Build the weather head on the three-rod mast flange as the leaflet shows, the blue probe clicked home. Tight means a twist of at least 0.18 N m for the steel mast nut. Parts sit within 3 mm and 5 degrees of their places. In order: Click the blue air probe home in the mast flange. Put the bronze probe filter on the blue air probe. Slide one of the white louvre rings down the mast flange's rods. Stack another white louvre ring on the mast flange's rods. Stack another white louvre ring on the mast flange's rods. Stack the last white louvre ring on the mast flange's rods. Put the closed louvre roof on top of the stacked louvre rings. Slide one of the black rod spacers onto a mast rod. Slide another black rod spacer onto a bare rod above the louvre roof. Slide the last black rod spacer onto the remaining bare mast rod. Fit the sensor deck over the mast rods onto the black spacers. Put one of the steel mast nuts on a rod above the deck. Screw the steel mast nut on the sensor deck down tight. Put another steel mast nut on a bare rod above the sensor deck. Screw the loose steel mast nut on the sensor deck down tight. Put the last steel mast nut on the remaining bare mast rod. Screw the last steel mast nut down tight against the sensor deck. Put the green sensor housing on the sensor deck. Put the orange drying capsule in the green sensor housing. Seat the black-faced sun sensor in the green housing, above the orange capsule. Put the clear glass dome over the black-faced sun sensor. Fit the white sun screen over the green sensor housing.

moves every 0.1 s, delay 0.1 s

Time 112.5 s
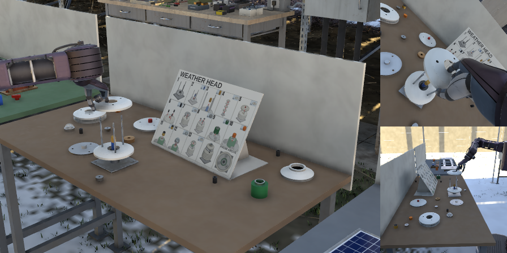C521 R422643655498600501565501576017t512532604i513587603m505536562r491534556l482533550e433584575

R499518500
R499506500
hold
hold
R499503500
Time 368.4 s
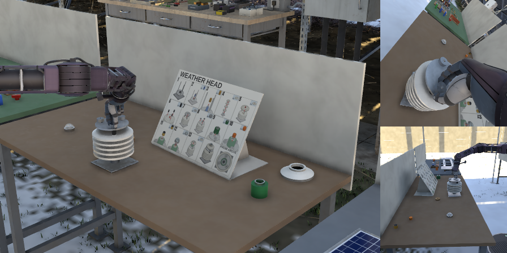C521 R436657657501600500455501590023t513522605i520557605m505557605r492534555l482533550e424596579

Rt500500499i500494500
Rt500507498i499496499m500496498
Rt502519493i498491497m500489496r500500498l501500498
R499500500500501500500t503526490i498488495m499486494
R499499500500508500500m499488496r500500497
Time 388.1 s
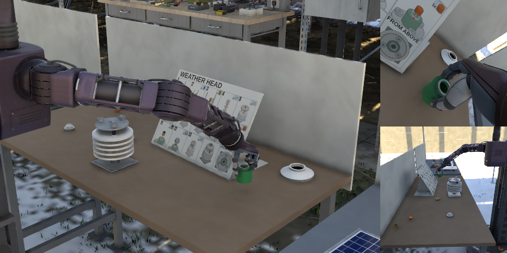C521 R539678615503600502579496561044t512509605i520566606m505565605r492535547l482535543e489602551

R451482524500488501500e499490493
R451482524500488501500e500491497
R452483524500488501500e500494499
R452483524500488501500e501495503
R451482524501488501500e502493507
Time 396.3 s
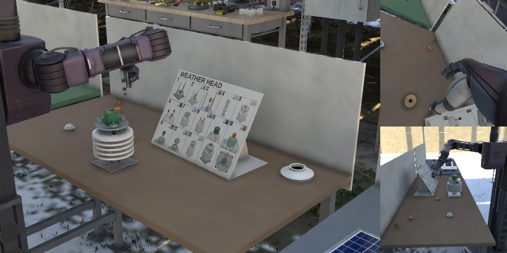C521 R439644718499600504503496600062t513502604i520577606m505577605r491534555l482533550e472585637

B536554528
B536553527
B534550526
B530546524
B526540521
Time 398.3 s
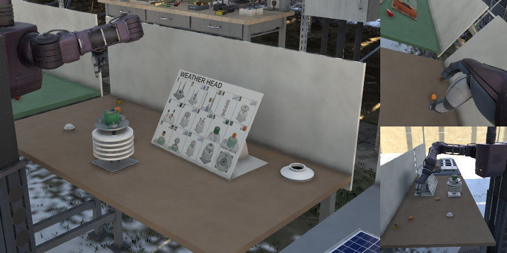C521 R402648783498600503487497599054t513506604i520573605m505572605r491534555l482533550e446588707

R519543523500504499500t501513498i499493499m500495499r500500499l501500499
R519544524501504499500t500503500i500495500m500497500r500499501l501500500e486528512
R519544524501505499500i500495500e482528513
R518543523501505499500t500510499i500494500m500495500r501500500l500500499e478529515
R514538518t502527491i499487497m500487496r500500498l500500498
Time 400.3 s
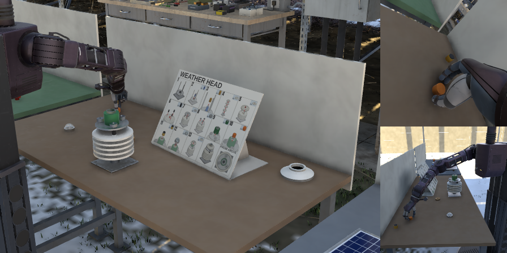C521 R417694801500600503498497600034t513516604i520563606m505563605r492534556l482533550e427620718

R499499499
hold
hold
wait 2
R499498500
hold
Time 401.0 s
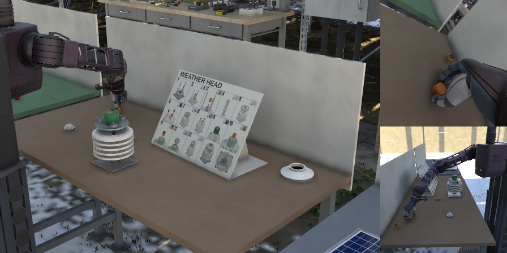C521 R417694801500600503498497600034t513516604i520563606m505563605r492534556l482533550e427620717

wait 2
Rt500505500i500494500m500495500
hold
Ri500494500m500495500
Rt500504500i500494500m500495500
Rt500503500i500494500m500495500
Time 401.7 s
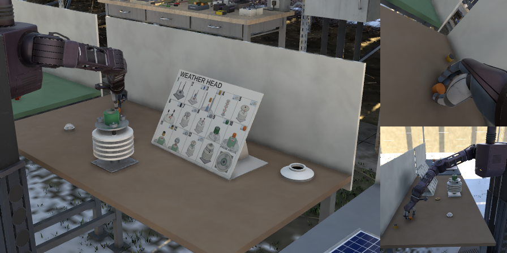C521 R417693801500600503498497600025t513520604i520557606m505558605r492534556l482533550e427620717

Rt500503500i500494499m500495500
Rt500504500i500493499m500495500
Rt500499500i500499499m500495500
Rt500501500i500499500m500499500
R499500499t501506499i499498499m500499499r500500499l500500499
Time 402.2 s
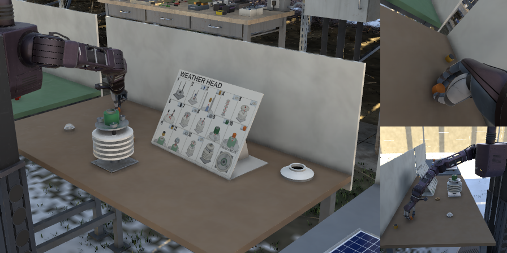C521 R417693801500600503498497600018t513521605i520551606m505552606r492534556l482533550e427620718

Rt501510498i499496499m500498498r500500497l500500498
Rt501508498i500497499m500498499
R501494496i500496499m500497499l501500498
R504485490500499500500r500500498l501500498
R508473483500498500500t500507499r500500498
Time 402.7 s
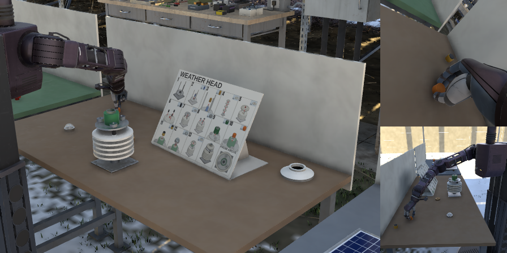C521 R417693801500600503498497600017t513523604i520552605m505553605r492534553l482533548e429619717

R511463476500497500500e537468479
R512458472500496500500i499495499m500496499r500500498l500500498e537464476
R513456470499496500500t501509498
R512456470499496500500t501510497m500495498r500500498
R512455471499496501500r500501498l500501499
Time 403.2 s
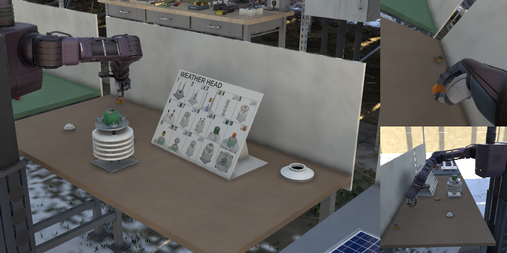C521 R424674789500600504493496600017t513522605i520551606m506552605r492534550l482533545e446604706

R512458472499496501500i499495498l500501499
R511461475500497500500l500501499e517474472
R508468480500497500500e512478477
R505479486r499501499l500501499
R503488492499499500500
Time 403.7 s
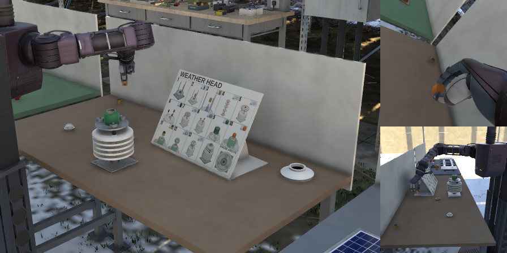C521 R431654775500600504487496599016t513523604i520551605m506552605r492535549l482534544e457590691

hold
hold
hold
B497500498
B488499493
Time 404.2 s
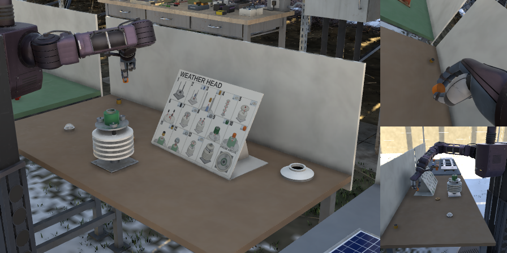C521 R432651773499600503486497599016t513523604i520551605m506552605r491535548l482535543e458588689

B475498485
B462497478
B451497471
B444496467
B440496464
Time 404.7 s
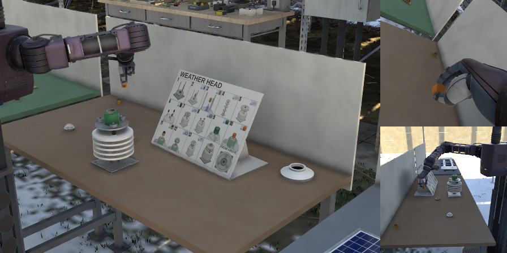C521 R432651754500600503492497600016t513523604i520551605m506552605r491535548l482535543e453588667

B439497464
B440497464
B444497467
B452497471
B463497478
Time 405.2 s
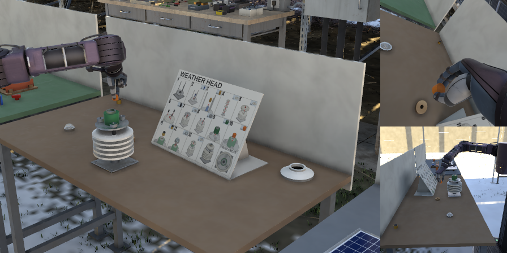C521 R428651712500600503506497600016t513523604i520551605m506552605r491535548l482535543e438588624

Rt502510498r500501499 B475498485
B488499493
hold
hold
hold
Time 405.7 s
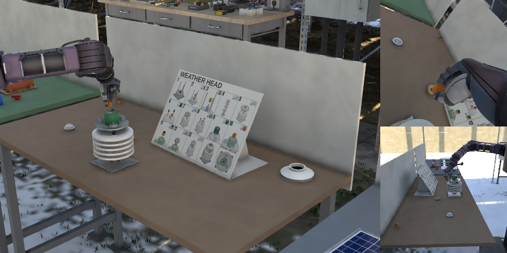C521 R426650697500600504511496599016t513523604i520551605m506552605r491536547l482535543e431588609

hold
R497498498
hold
hold
R501490491500499500500
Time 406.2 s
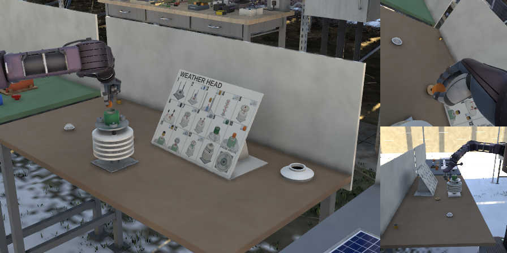C521 R426651697500600503511497599016t514523604i520551605m506552605r491536547l482535543e431588609

R503480479500498500500
R506479465500496501500
R508483456499494501500
R509486453499494501500
R508488455499494501500
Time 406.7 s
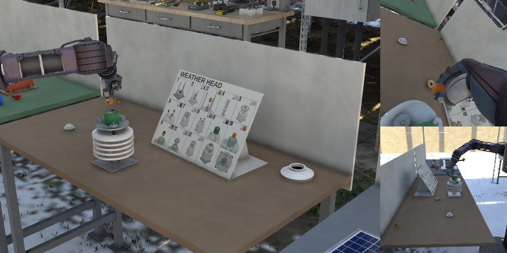C521 R429643684499600503505497600016t514523604i520551605m506552605r491536547l482535543e432586595

R505495464499495500500
R503503475499497500500
R501504488
R500502497
hold
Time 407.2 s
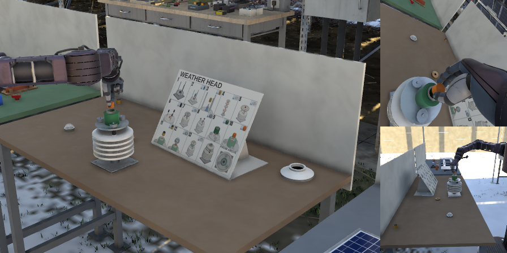C521 R432641668499600503499497600016t514523604i520551605m506552605r491536547l482535543e431588578

hold
hold
hold
R499502500499500500500e500497501
R500505499
R500507500
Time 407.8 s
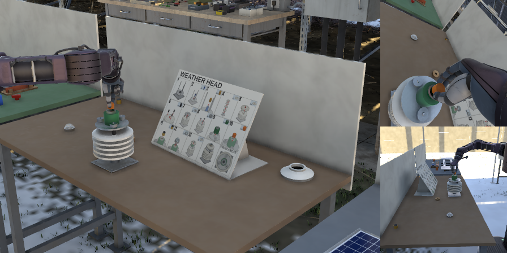C521 R433642668499600501498499600016t514523604i520551605m506552605r491536547l482535543e431587579

R499508500
R498505500
R498502500t500510498
hold
hold
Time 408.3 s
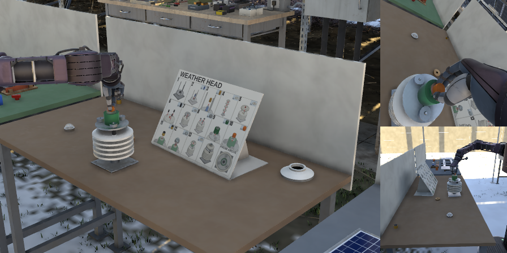C521 R433645667499600501498499600016t513523605i520551605m506552605r491536547l482535543e431588579

Rt500508498i499496499m499497499
Rt500503500i500499500m500499500
R499499500t500499500i500501500m500501500
Rt500497500i500503500m501503500
Rt501495500i500505500m500505500
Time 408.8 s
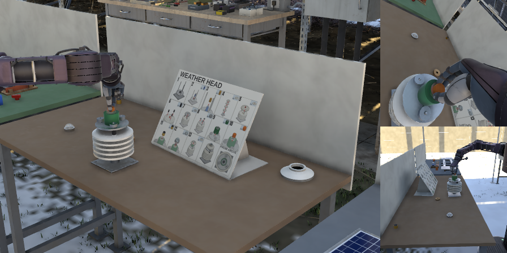C521 R433645667498600501498499600019t513521605i520552606m506553606r491536547l482535543e431588579

Rt500494500i500509500m500508500r500498502l500500501
Rt500498500i500506500m500506500r500497503l500498505
Rm500503500r500498505l500499504
Rt500502500l500499502
Rl500500501
